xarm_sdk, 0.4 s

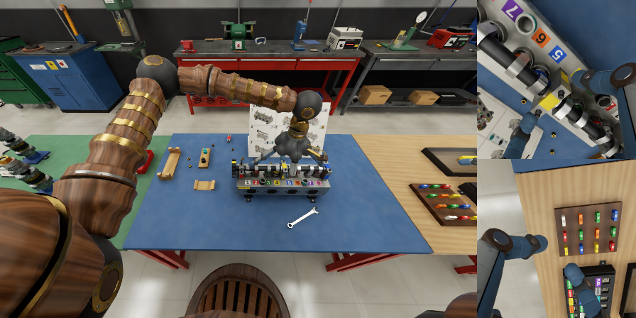R 501 -795 257, 0 0 -100, 74 -67 0, 39, tips 0 -29 179, 145 0 158, 0 29 178, -140 0 163. L 561 -108 169, 1 0 -100, -99 -16 -1, 74, tips 0 41 179, 146 0 158, 0 -53 181, -144 0 160. Base. Head 10 48. Camera 114 9 691, 65 12 -75, 18 -98 0
right.set_servo_cartesian([500.8, -795.5, 256.9, -179.9, 0.0, 48.0])
right.set_gripper_position(170)
right.move_thumb(0.0, -29.2, 178.9)
right.move_index(145.3, 0.0, 157.8)
right.move_middle(0.1, 29.4, 178.4)
right.move_ring(-139.9, 0.0, 162.9)
left.set_servo_cartesian([560.6, -108.4, 169.3, -179.3, -0.2, -80.8])
left.set_gripper_position(320)
left.move_thumb(0.0, 40.7, 178.8)
left.move_index(145.6, -0.1, 157.6)
left.move_middle(0.4, -52.5, 181.2)
left.move_ring(-143.7, -0.1, 159.7)
base.move(0.0, 0.0, 0.0)
head.move(10.1, 48.2)

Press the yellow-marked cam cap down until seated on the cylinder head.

right.set_servo_cartesian([500.0, -795.6, 257.2, -180.0, 0.1, 48.0])
right.set_gripper_position(169)
right.move_thumb(0.0, -29.1, 178.9)
right.move_index(145.1, 0.0, 158.0)
right.move_middle(0.1, 28.9, 178.3)
right.move_ring(-145.5, 0.0, 157.2)
left.set_servo_cartesian([585.8, -103.9, 168.2, -179.8, -0.1, -80.8])
left.set_gripper_position(279)
left.move_thumb(0.0, 41.9, 178.8)
left.move_index(145.7, -0.1, 157.9)
left.move_middle(0.0, -41.9, 178.4)
left.move_ring(-146.2, -0.1, 157.2)
base.move(-0.5, 0.0, -0.1)
